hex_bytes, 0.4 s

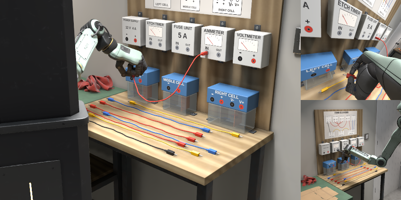R -66 442 1560, 10 94 33, 99 -9 -6, 0, tips 21 42 128, 24 68 131, 8 54 76, -13 52 67. Base. Camera 592, 0 33 94, 100 0 0

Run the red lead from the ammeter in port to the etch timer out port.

88A9575555AE7D9C34FFF800800800800800800800800800800800800800800800
